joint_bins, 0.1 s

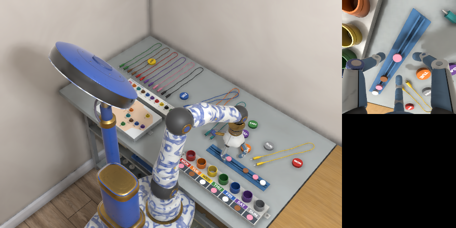R joints 0 5 -12 117 2 59 -12, 410 -74 49, 0 1 -100, 100 -2 0, 69, tips 0 -43 147, 37 21 147, -37 21 147. Torso joints 346. Base. Camera -616 -625 1487, 52 46 -73, 68 -74 2

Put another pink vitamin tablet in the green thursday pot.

128 130 128 130 129 124 128 84 128 131 128 126 126 128 131 127 128 128 128 128 128
